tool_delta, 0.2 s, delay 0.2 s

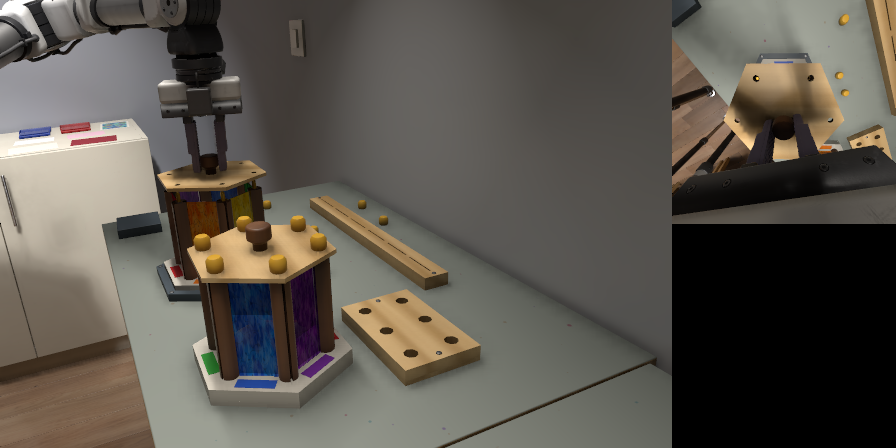R -199 207 828, -1 100 0, 99 1 14, 26. Base. Camera 388, -2 35 93, 100 5 0

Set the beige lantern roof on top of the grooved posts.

R499499504500500500487 B500500500
